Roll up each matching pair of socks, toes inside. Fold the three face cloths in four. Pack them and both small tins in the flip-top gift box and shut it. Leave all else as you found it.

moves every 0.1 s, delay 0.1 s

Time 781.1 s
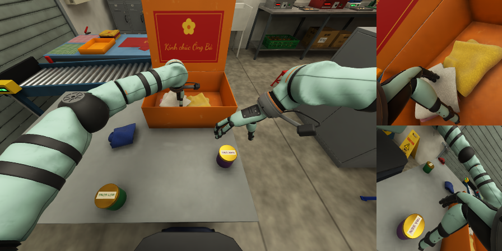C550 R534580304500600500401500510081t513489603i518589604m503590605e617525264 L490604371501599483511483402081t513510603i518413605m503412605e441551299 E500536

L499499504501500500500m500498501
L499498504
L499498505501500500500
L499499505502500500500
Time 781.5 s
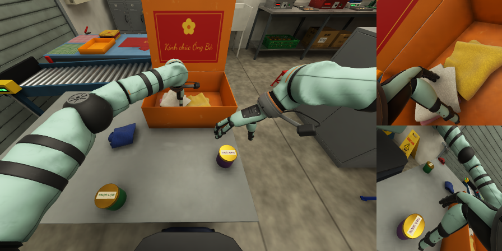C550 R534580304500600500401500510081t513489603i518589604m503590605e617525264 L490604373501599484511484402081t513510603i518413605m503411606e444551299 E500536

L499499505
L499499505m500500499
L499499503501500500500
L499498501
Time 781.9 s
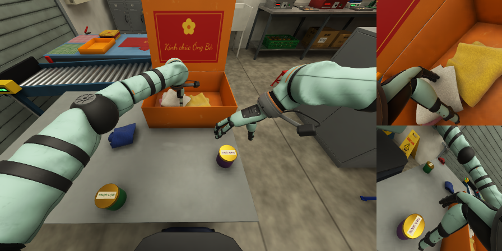C550 R534580304500600500401500510081t513489603i518589604m503590605e617525264 L490604376501599485511485402081t513510603i518413605m503411606e447552299 E500536

L499498500
hold
Lm501498500
hold
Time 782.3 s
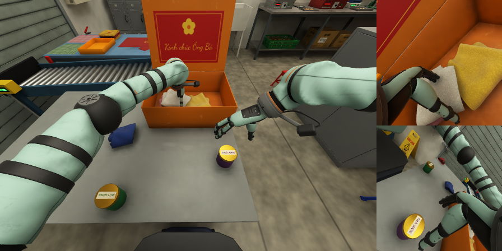C550 R534580304500600500401500510081t513489603i518589604m503590605e617525264 L490604377501599486511486402081t513510603i518413605m504412605e449552299 E500536

L498499498
L497499498
L495498499
L493498499m499499500
L492498499
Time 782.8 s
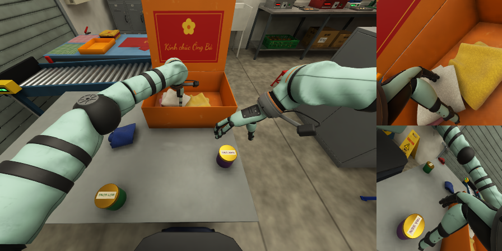C550 R534580304499600500401500510081t513489603i518589604m503590605e617525264 L489604378501599486511486402081t513510603i518413605m504411605e448552299 E500536

L492498499
L492498499
L492498499
L492498499
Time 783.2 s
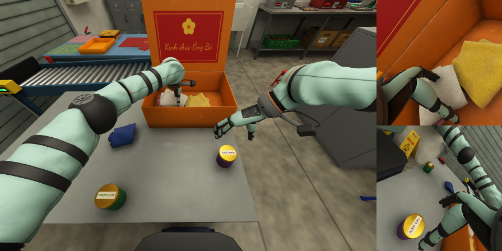C550 R534580304499600500401500510081t513489603i518589604m503590605e617525264 L486604378501599486511486402081t513510603i518413605m504411605e446552299 E500536

L493498499
L495499499
L497499498m499500500
hold
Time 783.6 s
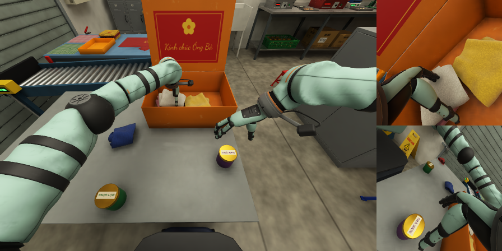C550 R534580304500600500401500510081t513489603i518589604m503590605e617525264 L484604379501599486511486402081t513510603i518413605m504411605e444552299 E500536

hold
hold
Rt500501500m500499500 L499494497501500499500t500501500i500498500m500499500
R499499499501499499500 L499489497
L498486497501500500500
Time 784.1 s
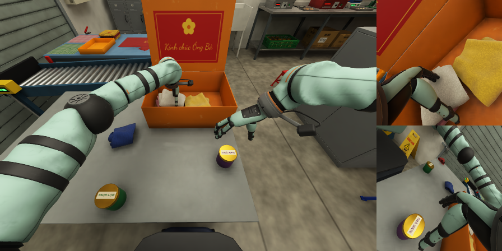C550 R534580304499600500401500510081t513489603i518589604m503590605e617525264 L484604379501599486511486402081t513510603i518413605m503411605e443552299 E500536

R499499498500499499500 L499484497502500500500
L499483496502500500500
R500499498500499499500 L499481496502500500500
R500500497 L498479495
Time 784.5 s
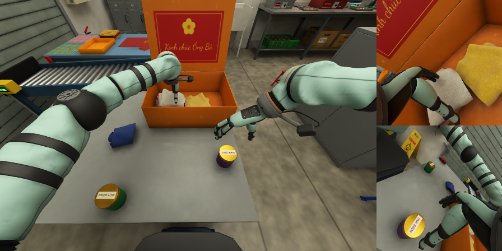C550 R534580304501600500400501509081t513490603i518589604m503589605e617525265 L483597378501599489511489401081t513511603i518411604m503410605e440549299 E500536

R500501497500499498500 L497477493502500500500e493486500
R500502497500499498500 L495473490
R500504496500499498500 L492470488502501500500
R500506495500498498500 L490469486502501500500
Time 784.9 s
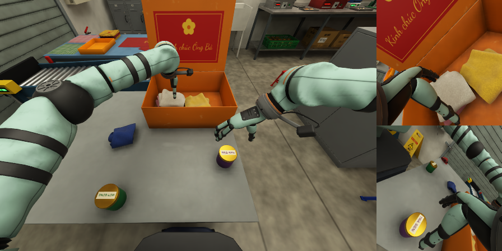C550 R535581303503600500400503507081t513490603i518589604m503589605e617525265 L483588376501600492511492401081t513511603i518411604m503410605e435543299 E500536

R500506496 L489469485501501501500
R501506497500499499500 L488471484501501501500
R501507497500498498500 L487474482501501500500
R500507497 L486479482501501500500
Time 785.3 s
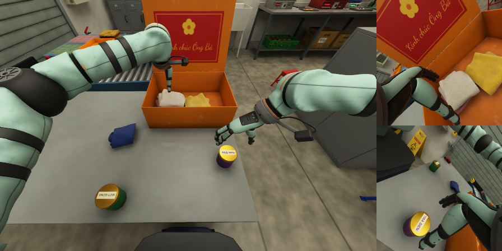C550 R535585302505600500400505505081t513490603i518589604m503589605e617526265 L478575370500600495509495401081t513511603i518411604m503410605e425536297 E500536

R499506497500499499500 L485484482501501500500
R499505498 L483489482
R499504499500499499500 L480492481500501500500
R499504499 L476494480500501500500
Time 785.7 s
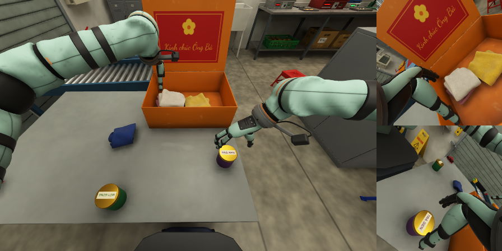C550 R535588301507600500400507503081t513490603i518589604m503589605e617527266 L473569363500600497508497400081t513511603i518411604m503410605e415532293 E500536

R499504499 L472494479
R500505499500499500500 L468495477500501500500
R500505499 L465495476
R499504499 L463495475
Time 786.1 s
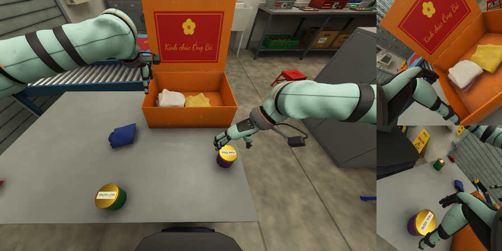C550 R535591302507600500400507502081t513490603i518589604m503589605e617529267 L460566354500600499506499400081t513511603i518411604m503410605e401530286 E500536

R500504499500499499500 L460496474500501500500
R500504498 L458496474
R499504498 L457496473
R500504499 L456496473
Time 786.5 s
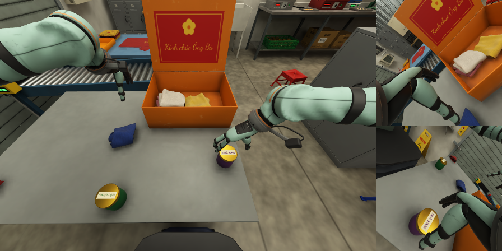C550 R536593301508600500400508500081t513490603i518589604m503589605e616530268 L443565343500600500505500400081t513511603i518411604m503410605e386529272 E500536

R500504500 L456497473
R500504499 L456497473500501501500
R500504499501499499500 L457497474
R501503499 L458497474
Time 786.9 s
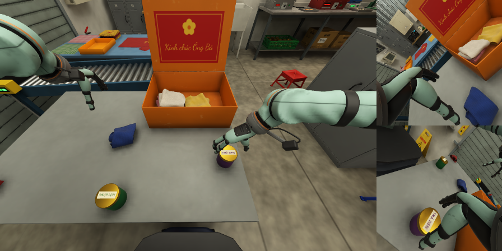C550 R535596302508600499400508500081t513490603i518589604m503589605e616531269 L424564331500600501504501400081t513511603i518411604m503410605e374527253 E500536

R501503499 L459497475
R500503499 L462498476
R500503499 L464498476
R500503499 L466499477
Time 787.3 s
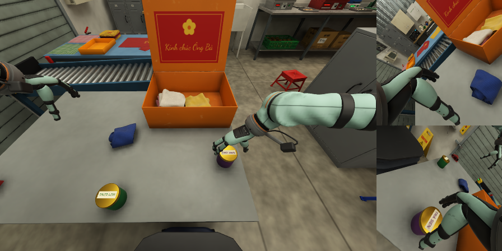C550 R536597302509600500400509499081t513490603i518589604m503589605e616532270 L408564322500600501504501400081t513511603i518411604m503410605e370524232 E500536

R500503499 L467500477e502496467
R501503499 L466502477e503498469
R501502499 L465504477e504498470
R500502499 L465505476e505498472
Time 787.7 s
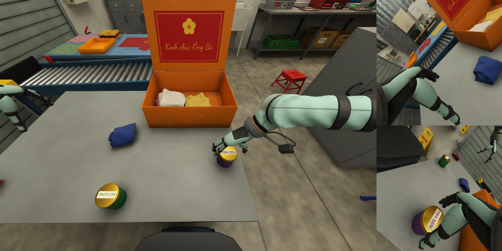C550 R535599302509600500400509499081t513490603i518589604m503589605e616533270 L393564312500600501504501400081t513511603i518411604m503410605e371521216 E500536

R500503499 L464506475e505500475
R501503499 L464507475
R501502499 L465509476
R501502499 L466509476
